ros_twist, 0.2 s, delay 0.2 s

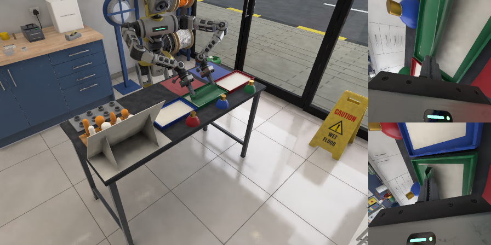R 550 50 61, 66 20 -72, -69 -21 -69, 3. L 493 243 61, 66 19 -72, -69 -21 -69, 3. Base. Camera 1785 -609 967, -69 33 -64, 43 90 0

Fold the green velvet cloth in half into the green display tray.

right_twist: {linear: {x: -0.047, y: -0.012, z: -0.034}, angular: {x: 0.00, y: 0.00, z: 0.00}}
right_gripper: {position: 0.006}
left_twist: {linear: {x: -0.049, y: -0.015, z: -0.033}, angular: {x: 0.00, y: 0.00, z: 0.00}}
left_gripper: {position: 0.002}
cmd_vel: {linear: {x: 0.000, y: 0.000}, angular: {z: 0.00}}
